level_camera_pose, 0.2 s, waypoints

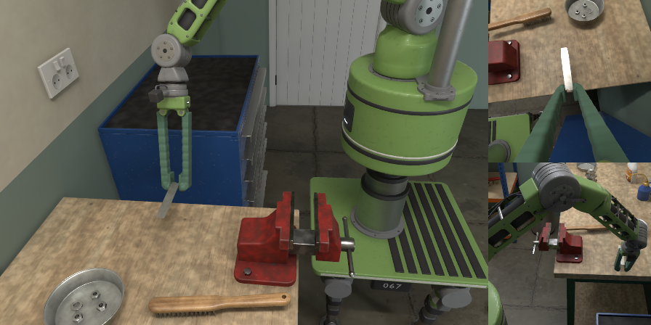R -201 578 727, -5 92 -38, -99 0 13, 16. Camera 646, -3 58 81, 100 5 0
R450644432495592462401500513016

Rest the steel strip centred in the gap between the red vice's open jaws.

R452644432495592462401500513000
